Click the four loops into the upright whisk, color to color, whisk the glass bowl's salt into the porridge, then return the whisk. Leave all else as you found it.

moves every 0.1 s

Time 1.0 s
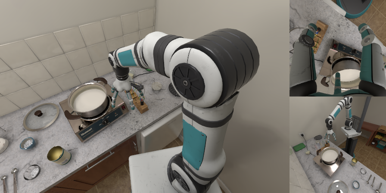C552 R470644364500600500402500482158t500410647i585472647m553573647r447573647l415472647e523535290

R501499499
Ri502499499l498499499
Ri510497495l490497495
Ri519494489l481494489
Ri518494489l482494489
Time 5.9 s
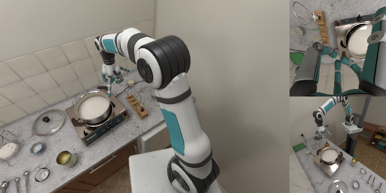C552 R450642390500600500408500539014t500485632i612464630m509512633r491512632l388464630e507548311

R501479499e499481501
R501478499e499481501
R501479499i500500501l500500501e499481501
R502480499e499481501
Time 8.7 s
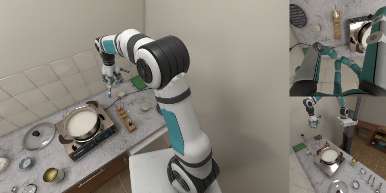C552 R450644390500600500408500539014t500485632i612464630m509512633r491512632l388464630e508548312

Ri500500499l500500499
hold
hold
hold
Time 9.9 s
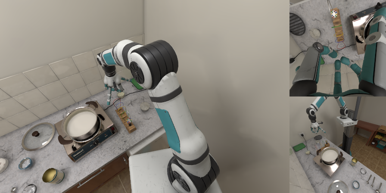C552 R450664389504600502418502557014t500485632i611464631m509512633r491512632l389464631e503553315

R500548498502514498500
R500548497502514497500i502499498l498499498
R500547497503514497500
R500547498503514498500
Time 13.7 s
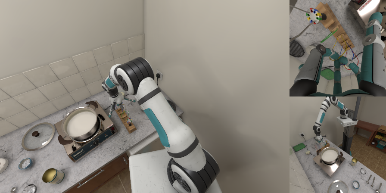C552 R451704388512599506445502584003t500491633i606466636m507507633r493507633l394466636e491572327

R501450500500504500500
R501446499500505500500
R502446499500505500500
R502445499500505500500
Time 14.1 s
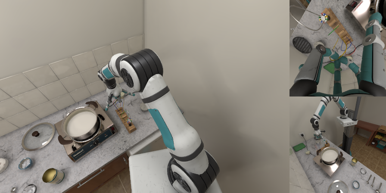C552 R450682388512599505451502587003t500491633i605466636m507507633r493507633l395466636e496561320

R502445498499505500500
R506448493499505500500
R511452487500506499500
R517459479500507499500
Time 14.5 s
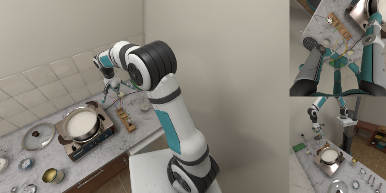C552 R453659385513599504458502591003t500491633i605466636m507507633r493507633l395466636e503551312

R521466472500507500500
R524473469500507500500
R524478469499507500500
R520484473499506500500
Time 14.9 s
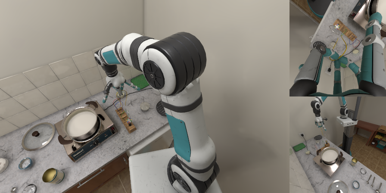C552 R462647373513599502468502595003t500491633i605466636m507507633r493507633l395466636e512541300

R516488480499504500500
R509493489500502499500
R504497496500501499500
hold
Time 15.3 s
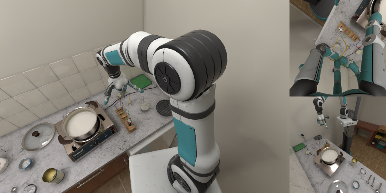C552 R466644368514599502472502596003t500491633i605466636m507507633r493507633l395466636e516538296

hold
hold
hold
hold
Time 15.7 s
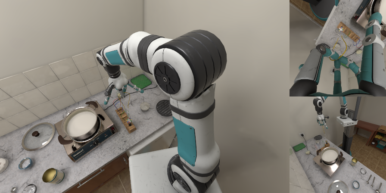C552 R466644368514599502472502596003t500491633i605466636m507507633r493507633l395466636e516538296

R502502498
R502504497500501500500
R502505496500502499500
R502506497
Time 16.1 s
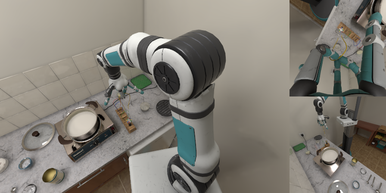C552 R466646367514599501474503596003t500491633i605466636m507507633r493507633l395466636e515538296

R502508498
R502509498
R502510499
R502512499
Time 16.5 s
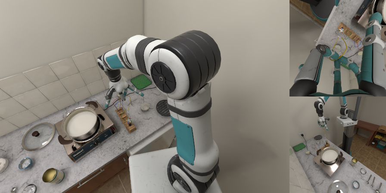C552 R466650367515599501474503597003t500491633i605466636m507507633r493507633l395466636e514539297

R502520499
R502529499
R502536499
R501538499
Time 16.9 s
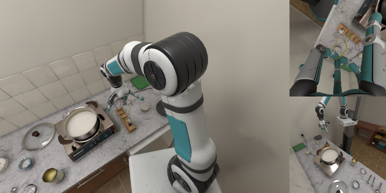C552 R466662367515599501474503597003t500491633i605466636m507507633r493507633l395466636e510542302

R501537498
R502535498
R502528499
R501520499
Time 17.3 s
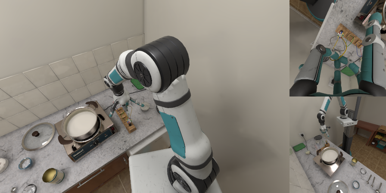C552 R466678367515599501474503597003t500491633i605466636m507507633r493507633l395466636e505547308

R501510499
hold
R502499499
hold
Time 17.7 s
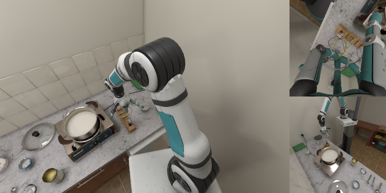C552 R466681367515599501474503597003t500491633i605466636m507507633r493507633l395466636e504548309

hold
R501501500500500499500
R501503500
R501504499
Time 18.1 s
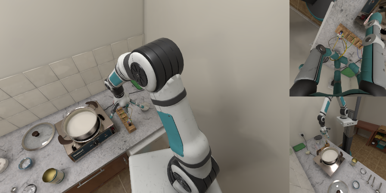C552 R466681367516599501474503597003t500491633i605466636m507507633r493507633l395466636e504549310

R502503499501500500500
R502502496503500501500
R502501493504500502500
R503500492504500501500
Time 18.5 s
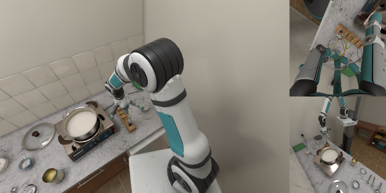C552 R466683366515599504474500597003t500491633i605466636m507507633r493507633l395466636e504548308

R503501494504500501500
R502502497
R502503499
hold
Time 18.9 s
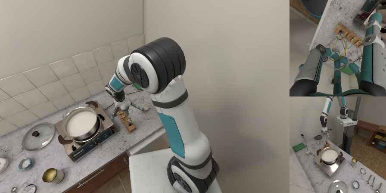C552 R467684365514599508474496596003t500491632i605466636m507507633r493507633l395466636e504547308

hold
hold
R501499499
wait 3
Ri504499497m498499499r502499499l496499497
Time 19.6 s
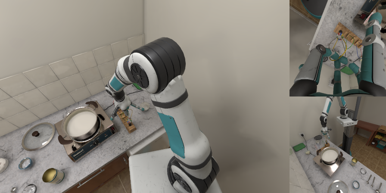C552 R467684365514599508474496597003t500491632i605466636m507507633r493508633l395466636e504547308

Ri502499499m499500500r501500500l498499499
Rt500499500i500500501m500501500r500501500l500500501
hold
Rt500499500m501501500r499501500
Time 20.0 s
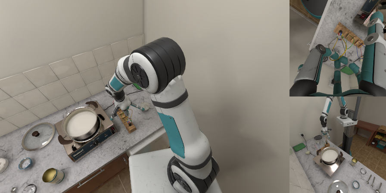C552 R467684365514599508474496597005t500490632i606466635m507508633r493508633l394466635e504547308

Rt500499500
Rt500497500m501502500r499502500
Rt500495500m502503500r498503500
hold
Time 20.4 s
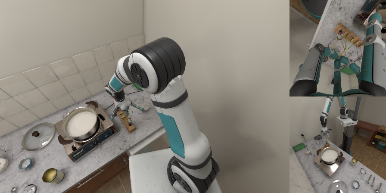C552 R467684365514599508474496597009t500488632i605466636m508510633r492510633l395466636e504547308

Rt500498500i503499497m501502499l497499497
Ri505498495r500501499l495498495
R502494499500500501500i504498496m499500499r501500499l496498496
R502489498499500503500i508497493m499500500l492497493
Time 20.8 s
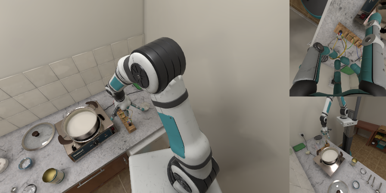C552 R467683365513599508474496597013t500486632i605466636m509511632r491511633l395466636e505547307

R504489498496499507500i507498494l493498494
R507494500493498511500i507498494l493498494
R506497502494499510500
hold
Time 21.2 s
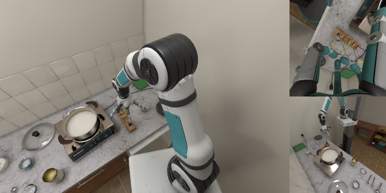C552 R468680365501600500473500596012t500486632i612464630m508511633r491511633l388464630e509545307

hold
hold
Rt500504500m497497500r503497500
Rm497496500r503496500
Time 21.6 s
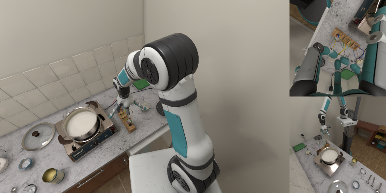C552 R468680365500600500473500596011t500486632i612463630m508511633r492511633l388463630e510545307

Rt500504500m497496500r503496500
R502499499t500505501m497496500r503496500
Rm496495501r504495501
Rt500505500m495495501r505495501
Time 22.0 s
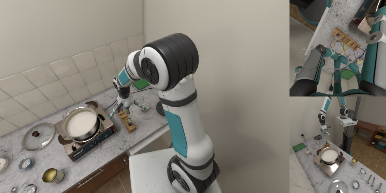C552 R468680365500600500473500596001t500492633i612463630m506506634r493507634l388463630e510545307

R501500499t500502498m497498497r503498497
R502502499t500505496i498501502m495496495r505496494l502501502
R502504499t500504497i496501503m495497496r505497496l504501503
R501504499i495501504m495497498l505501504
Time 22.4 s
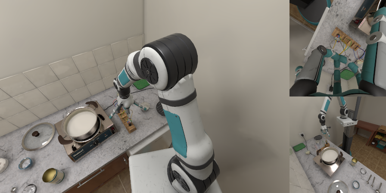C552 R468681365500600500473500596000t500494632i612464630m506505634r494505634l388464630e509545308

R501505499l503501503
R501506499i495502504l505502504
R502509498t500504497i495502504m494495495r506496495
R502512498t500504497i494502504r506495494
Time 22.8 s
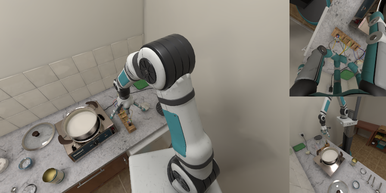C552 R467683365500600500473500596000t500495631i605466636m506505635r494506635l395466636e508546309

R502515498t500503499i495502503m494495496r506495495l504501502
R503517498i498501501r505496496l503501502
R503517498l501500501
Rt500503501i502499499
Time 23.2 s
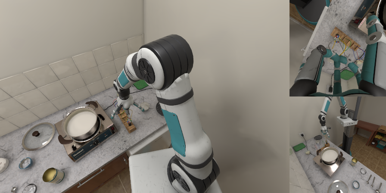C552 R467684366499600501473499596000t500494629i601467638m506505633r494505634l398467638e508546310

R503517498
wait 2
R504509498
R504498498m495495498l499500499
R496497510498498500500t500501501i502500499m496497498r504497497l498499498
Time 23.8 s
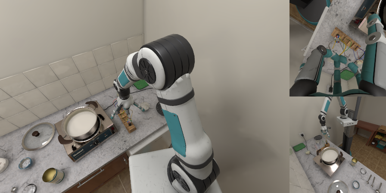C552 R467683365500600500473500596000t500495631i603466637m505505635r493506635l398467638e509546309

R487502525498495502500t500496501i506498496m500502498r501502497l494498495
R480510535498493503500t500492501i509497493m503506498r498506498l491497492
R477517539499492503500t500491501i508498493m503507498r498507498l491497493
R477520541499492503500
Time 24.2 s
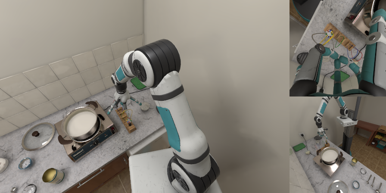C552 R459687378497600497464502593009t500488632i611464631m508509633r492510633l390464631e503555319

R477520540498492503500
R477520540498492504500i503499497
R477520540499492504500
R478520539499492503500
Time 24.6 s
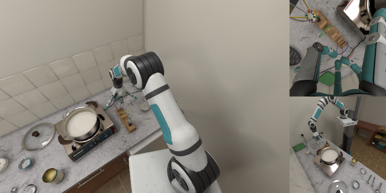C552 R450695394494600493454503589014t500485632i611464631m509512633r491512633l387463629e497572332

R478519537499492503500
R483519527500494503500i502499498
R490519514500497502500
R496513505
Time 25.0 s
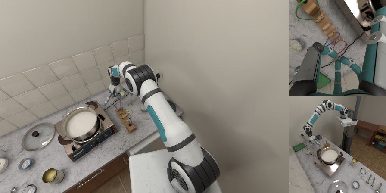C552 R441705408491599490445503583014t500485632i613464630m509512633r491513633l387463629e493591339

Ri500500499
R501499499501500501500
hold
R501499499i503499497
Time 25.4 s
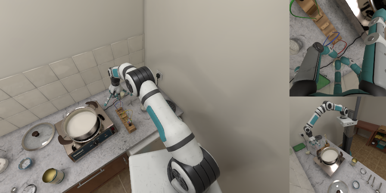C552 R440707409490599491445502583014t500485632i609465633m509512633r491513633l387463629e493592340

Ri504499496
Ri504499496
Ri504499496
hold
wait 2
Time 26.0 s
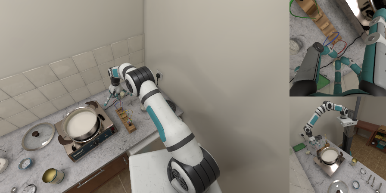C552 R440707408490599491445502583014t500485632i611464631m509512633r491513633l387463629e493592340

hold
hold
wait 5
R500505499500499500500
R498511499
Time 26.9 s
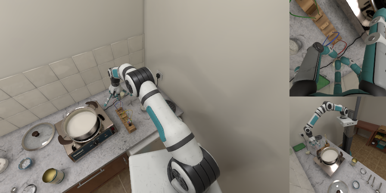C552 R440708409490599491444502583014t500485632i611464631m509512633r491513633l387463629e493593340

R498513498
R500510498
R501505498
hold
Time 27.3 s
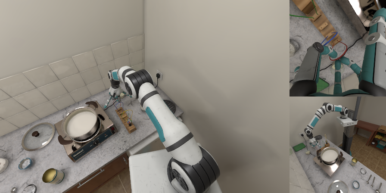C552 R439713408491599490444503583014t500485632i611464631m509512633r491513633l387463629e492596341

hold
Rt500503500i502499498m498497500r502497500
Rt500505500m497496500r503496500
Rt500505500m497496500r503496500
Rt500505500m497496500r503496500
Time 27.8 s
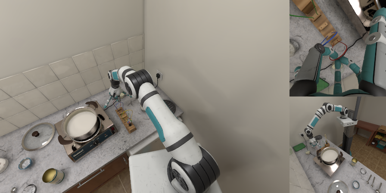C552 R439713408491599491444503583007t500489633i611464631m507509633r493510633l387463629e492596341

Rt500505500m496495500r503495500
Rt500505500m495495501r504495500
Rt500501499m498499498r503497499
Ri500500499m498499497r502499497l502501502
